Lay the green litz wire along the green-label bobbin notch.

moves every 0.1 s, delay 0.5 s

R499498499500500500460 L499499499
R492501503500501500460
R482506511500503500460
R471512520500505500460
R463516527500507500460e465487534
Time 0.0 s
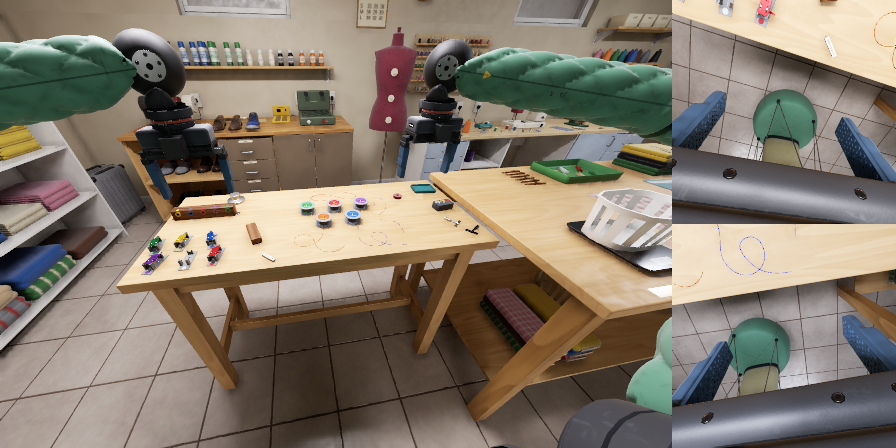C535 R552557384500600500597500524110e661521323 L427556357500600500597500523110e325521284

R459517530501507500460e460486536 L499499498
R458517530501507500500
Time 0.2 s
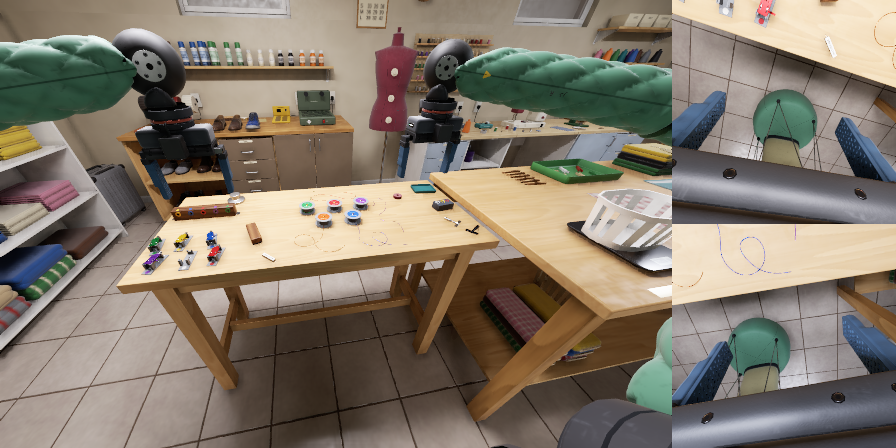C535 R552557385500600500597500523108e661521323 L427556357500600500597500523110e325521284

R458518529501507500500
R459519530501507500500
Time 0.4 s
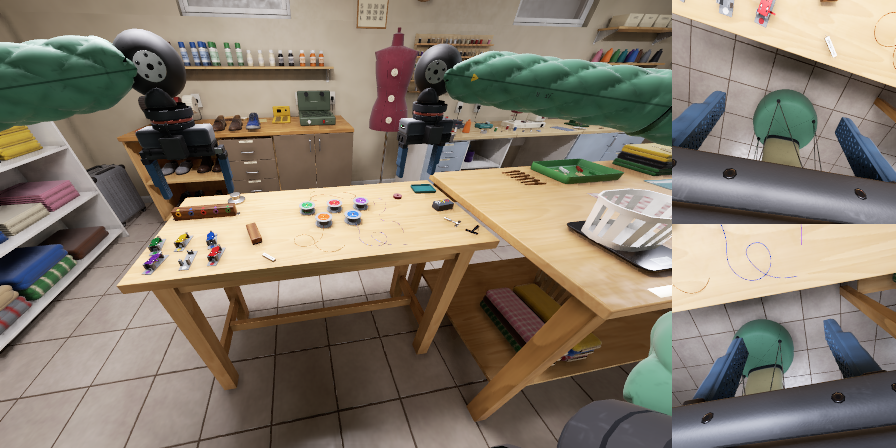C535 R545560390500600500598500519058e655519329 L427556357500600500597500523110e325521285

R460518531501508500500e455497533
R459519531501508500500e451498533
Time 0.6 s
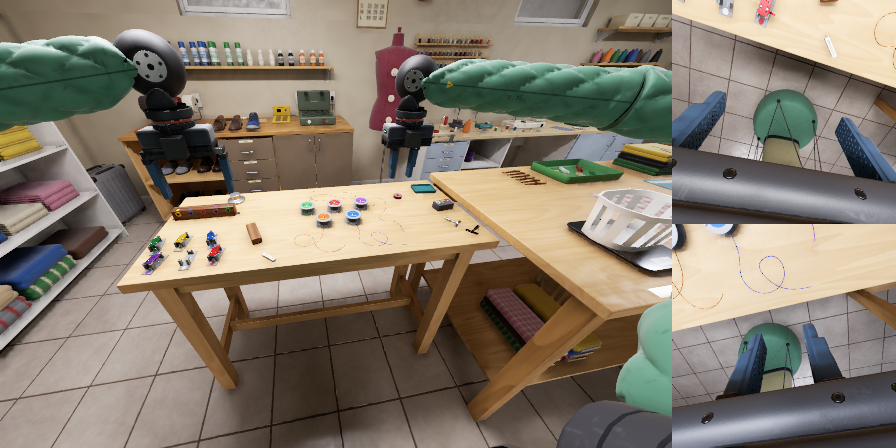C535 R537564396500600500599500514018e647516336 L427556357500600500597500523110e325521284

R459519531501507501500e452503531 L500499499
R459521531501507501500e452507530
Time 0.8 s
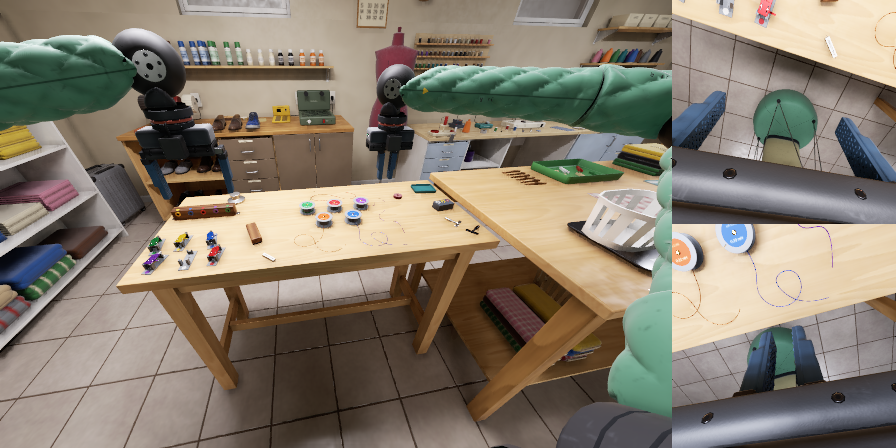C535 R527568403500600500600500509018e639515343 L427556357500600500597500523110e326521284

R460521532501508500500e450509529
R462522532501508500500e450511527
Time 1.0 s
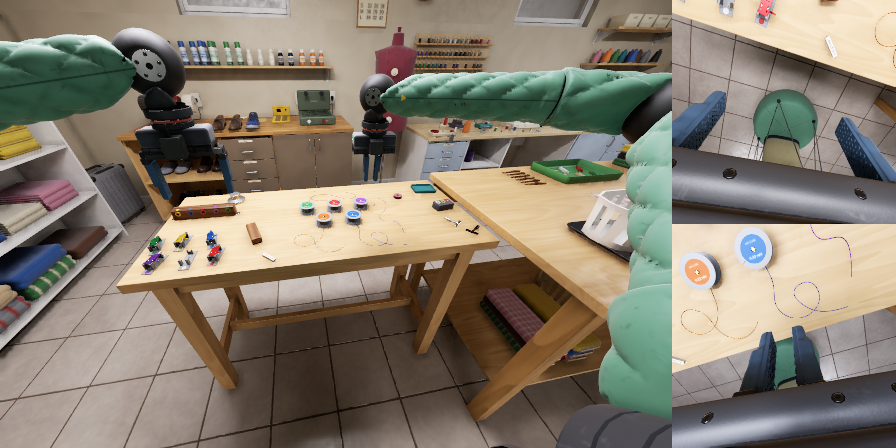C535 R521572408501600500600499504018e635514347 L427556356500600500597500523110e326521284

R462524532501507501500e449515526
R463524532501507501500e448516524
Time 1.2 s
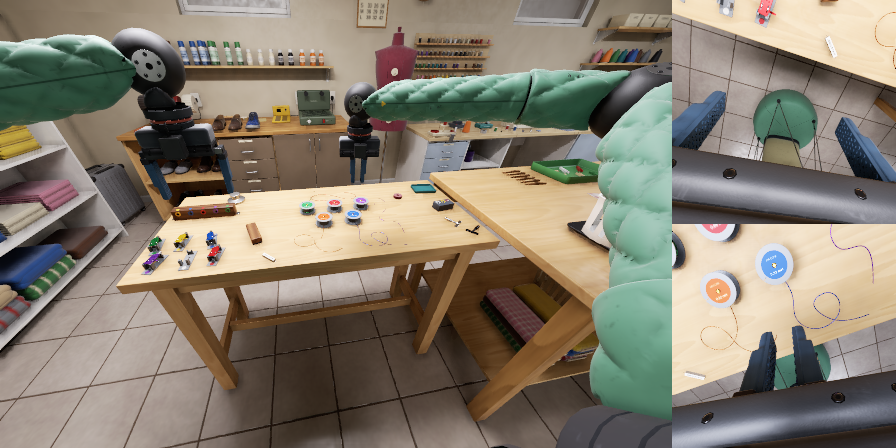C535 R512576415501600500600499499018e625513353 L427556356500600500597500523110e326521284

R466525532501508500500
R467528533501508500500
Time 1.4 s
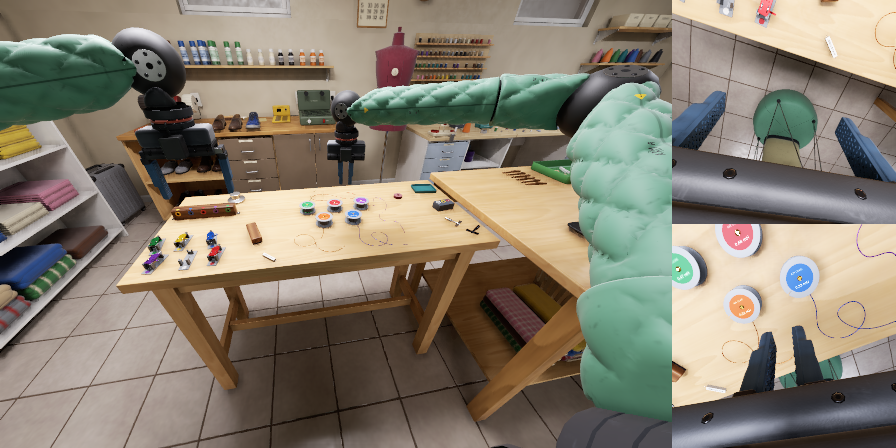C535 R504581422501600500600499493018e616514359 L427556356500600500597500523110e326521284

R475526528501506501500
R483522522501505501500 L501498499
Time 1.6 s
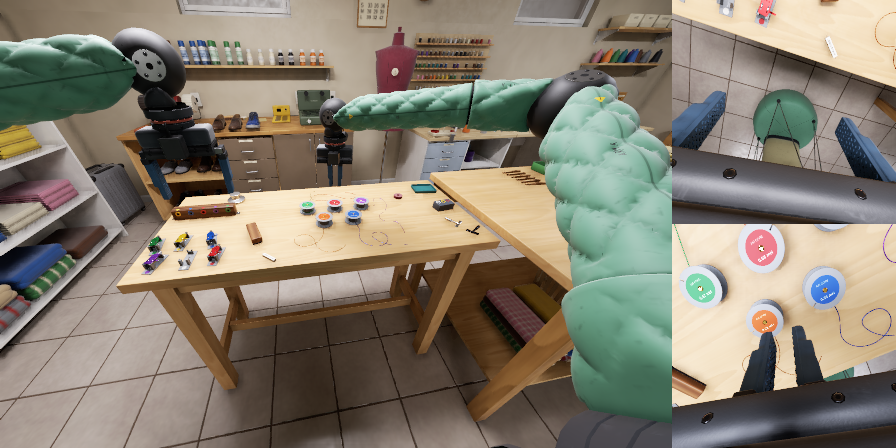C535 R495586430501600500599499487018e606516364 L427556356500600500597500523110e326521284

R492512513
R498503504501501500500
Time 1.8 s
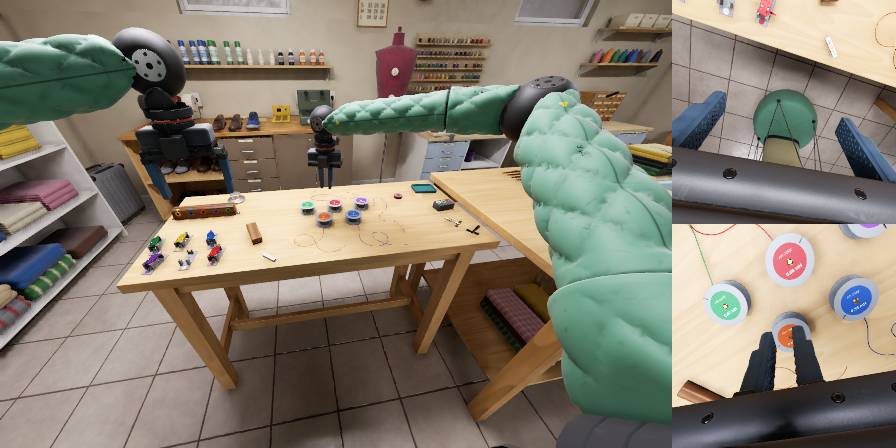C535 R487592437501600500598499482018e596518368 L427556356500600500597500523110e326521284

hold
hold
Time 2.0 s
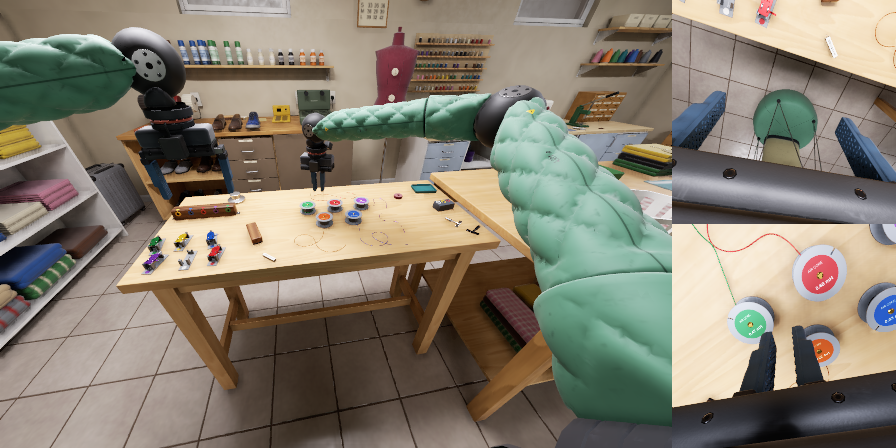C535 R480599444501600499597499476018e586522372 L427556356500600500597500523110e326521284

hold
hold
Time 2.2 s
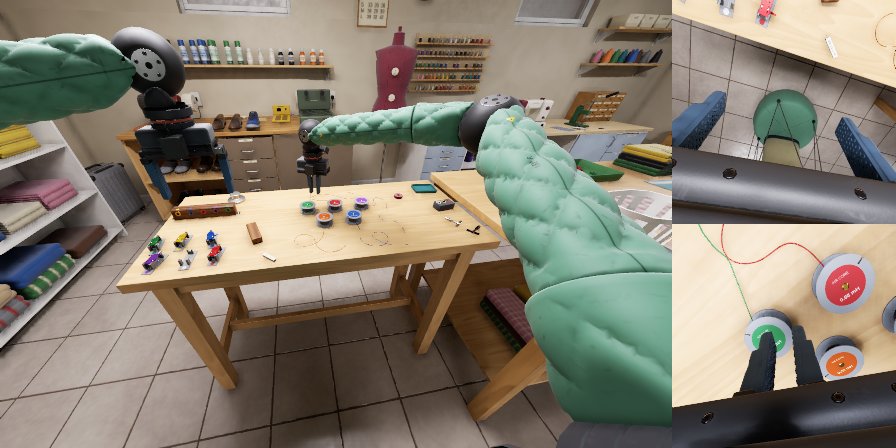C535 R477603448500600500596500473018e581526374 L427556356500600500597500523110e326520283

hold
R503498499
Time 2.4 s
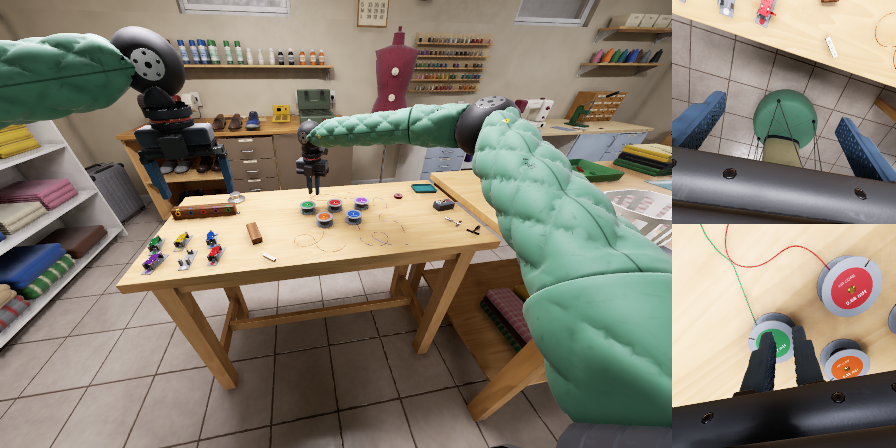C535 R477604448500600500596500473018e579526375 L427556356500600500597500523110e326520283

hold
hold
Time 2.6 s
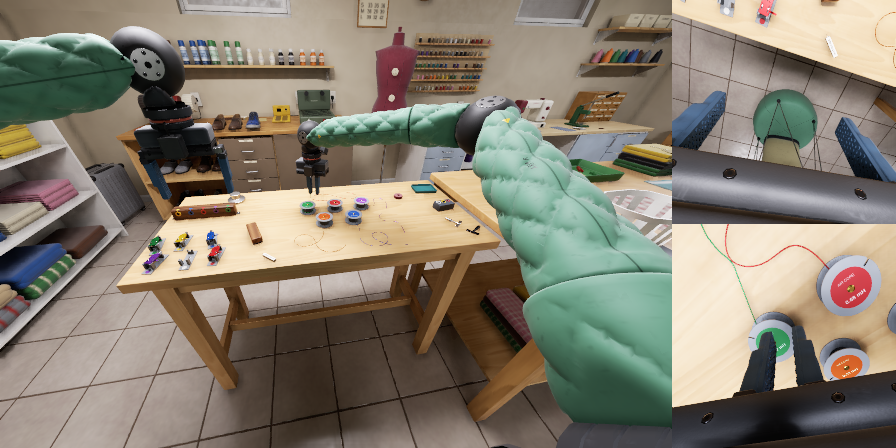C535 R477604449500600500596500473018e579526375 L427556356500600500597500523110e326521283

hold
R495506512
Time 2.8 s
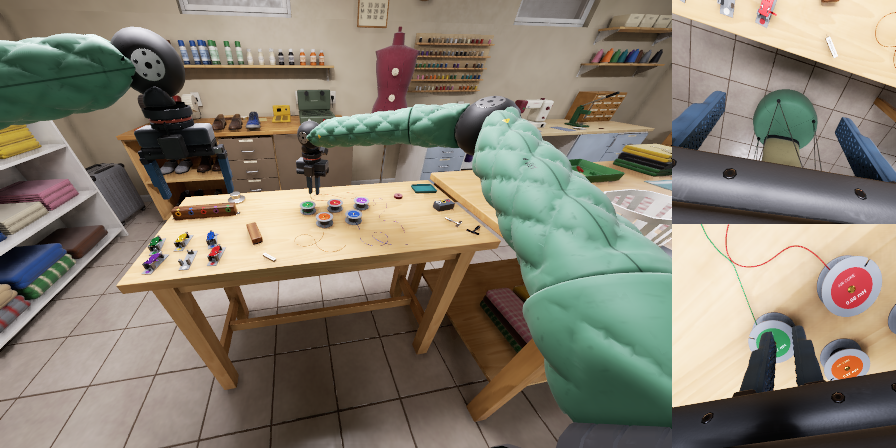C535 R477604449500600500596500473018e579526375 L427556356500600500597500523110e326521283

R489513524500498501500
R486520526e461523510
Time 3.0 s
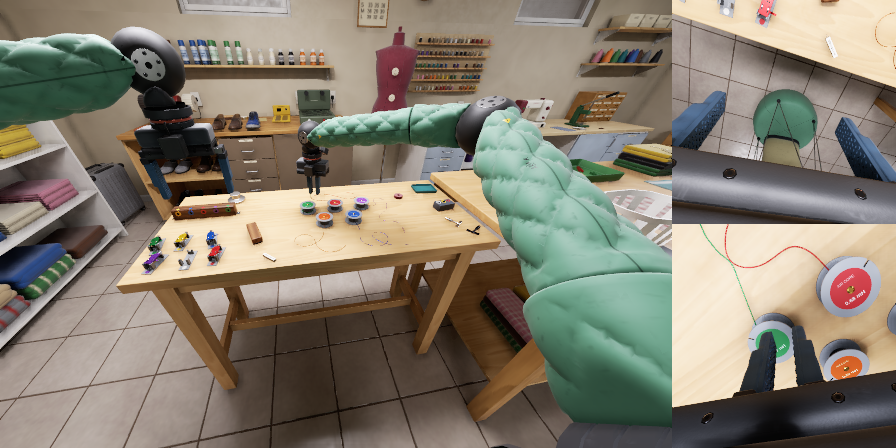C535 R477604449500600500596500473018e579526375 L427556356500600500597500523110e326520283

R488522524500498500500 L501499499
R492520517500498500500
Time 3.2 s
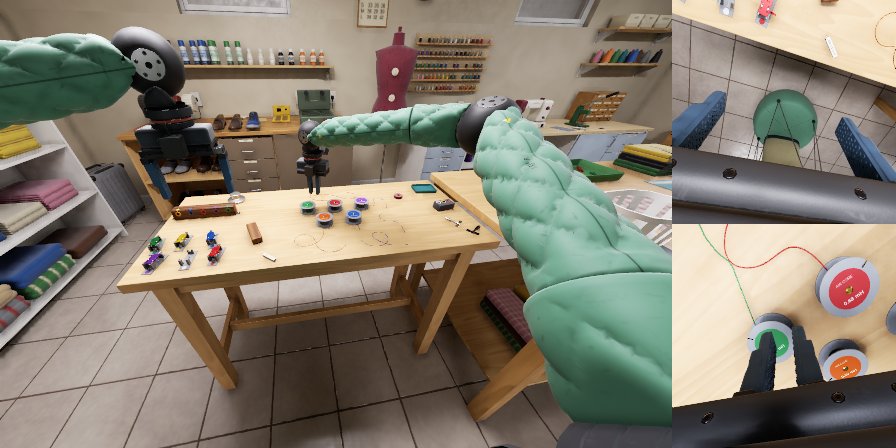C535 R477603449500600500596500473018e579526375 L427556356500600500597500523110e326520283

R495518510
R498515505
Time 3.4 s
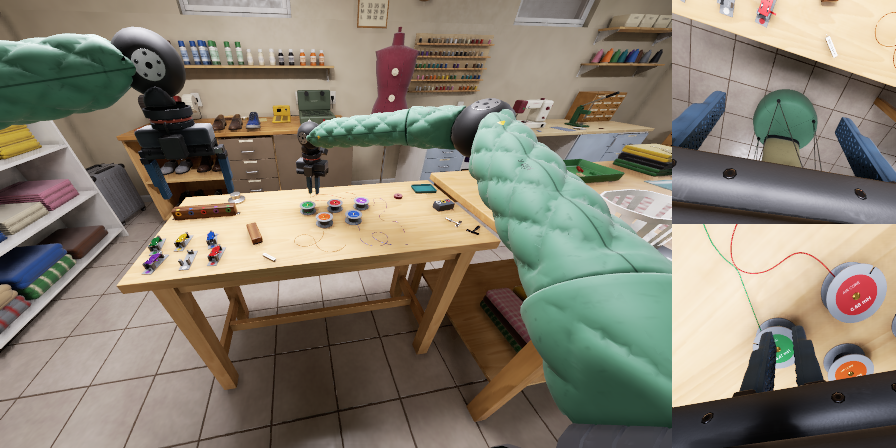C535 R476605452500600500596500473018e577527376 L427556356500600500597500523110e326521284

R500512502 L502498499
R501509500
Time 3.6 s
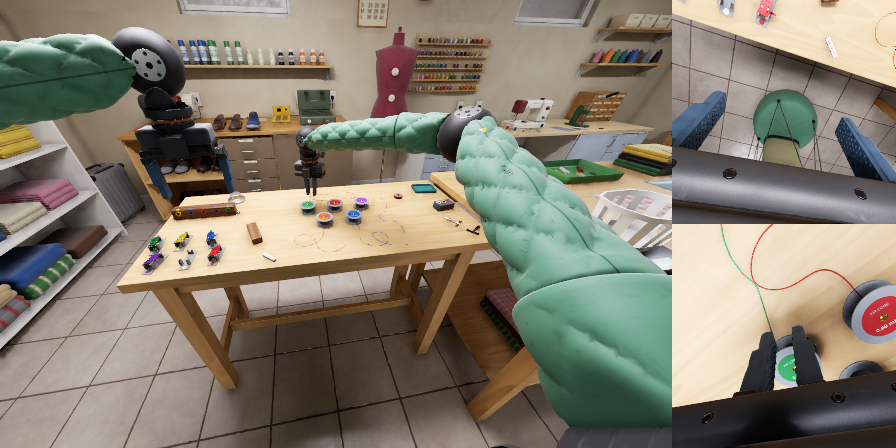C535 R473611458500600500597500475018e571531377 L427556356500600500597500523110e326520283

R501506500
R501503499
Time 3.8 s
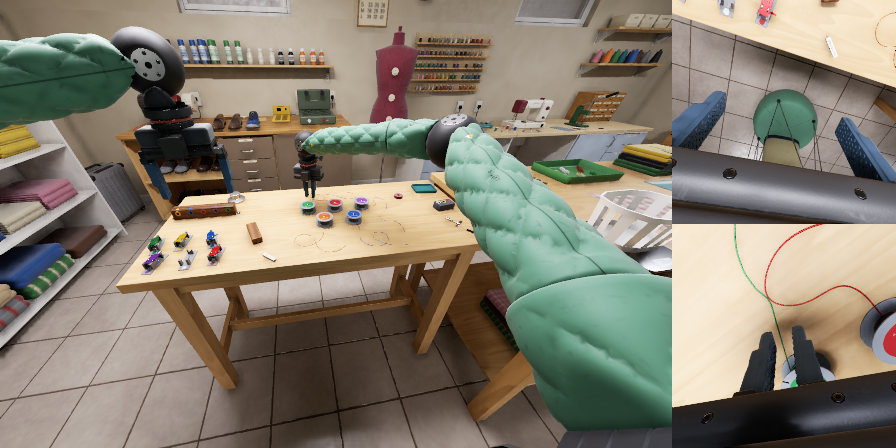C535 R471616462500600499597500476018e564536378 L427556356500600500597500523110e326520283

hold
hold
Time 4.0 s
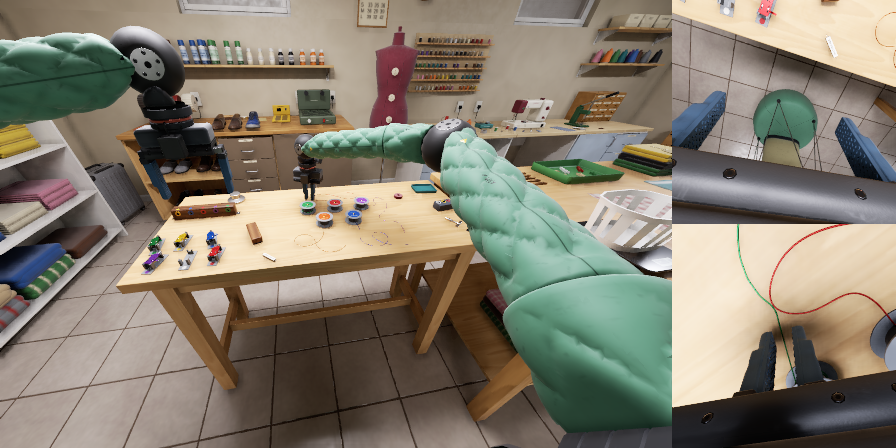C535 R470619463500600499597500476018e564538379 L427556356500600500597500523110e326520283

R500501499500500500482
hold
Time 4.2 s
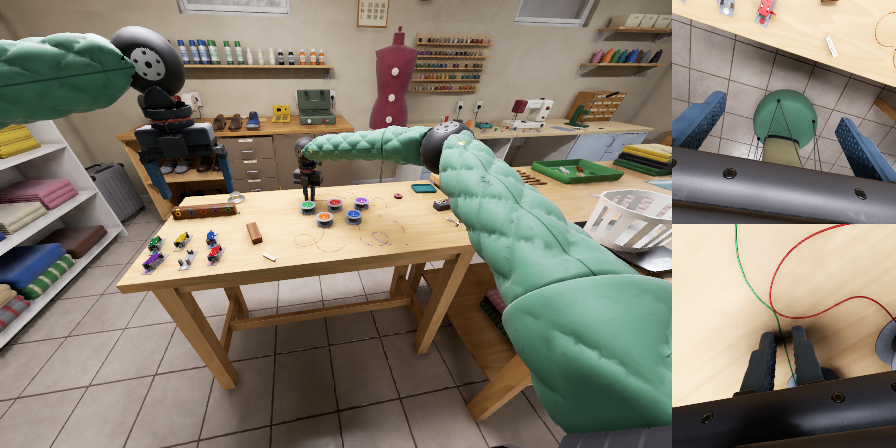C535 R470621463500600499597500476018e563539379 L427556356500600500597500523110e326520283

R501501499
hold
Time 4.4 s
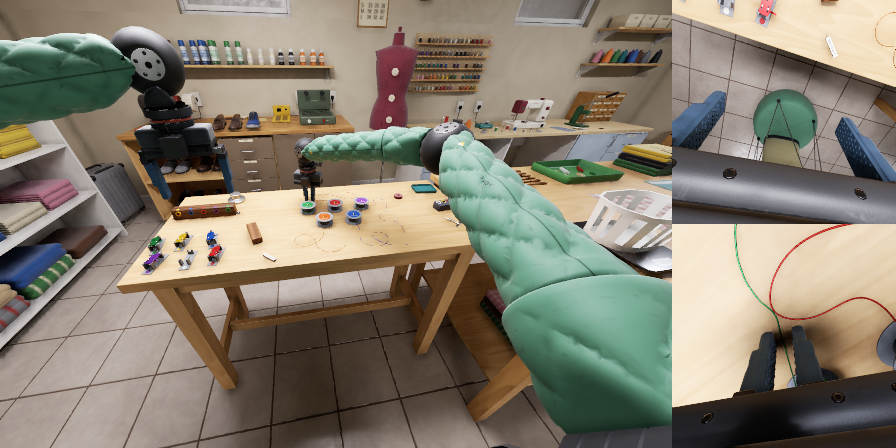C535 R470621463500600500597500476018e563539379 L427556356500600500597500523110e326520284

R502498499
R502493499
R501486500500501500500
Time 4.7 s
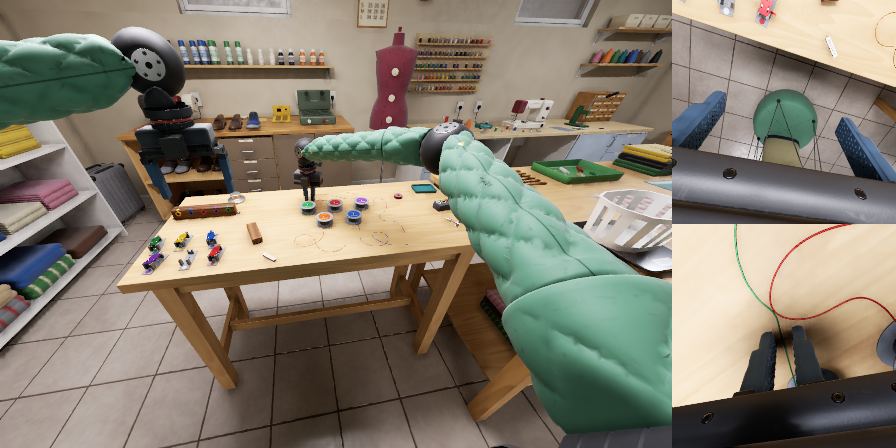C535 R470621463500600500597500476015e563539379 L427556356500600500597500523110e326521284

R499479502500505500500 L501498498
R497478501500509500500
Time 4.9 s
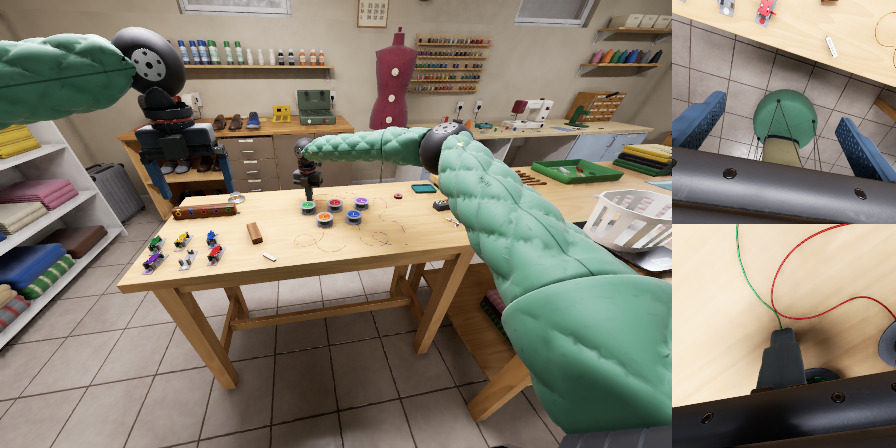C535 R470621463500600500597500476000e563539379 L427556356500600500597500523110e326521284

R496481499500512500500
R497485497500514500500
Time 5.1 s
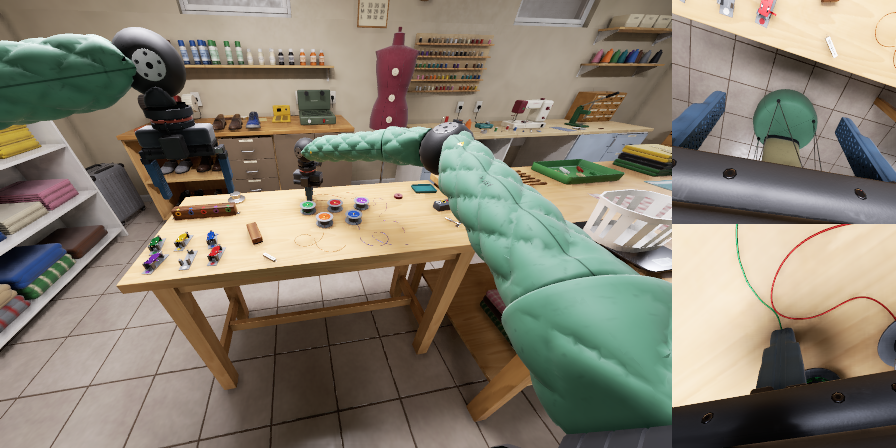C535 R470621463500600500597500476000e563539379 L427556356500600500597500523110e326520284

R499485495500515500500
R500487493500514500500
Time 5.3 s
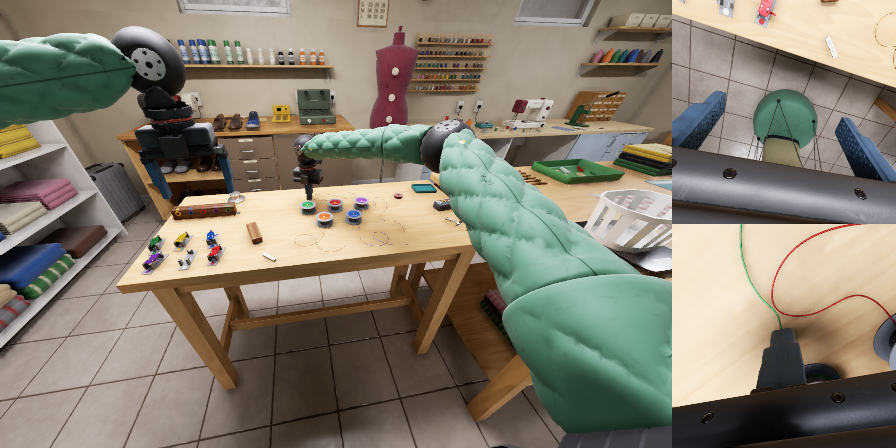C535 R470616464500600500596500473000e563537379 L427556356500600500597500523110e326520283

R501488493501512500500e493497500
R501492494500508500500e491499500
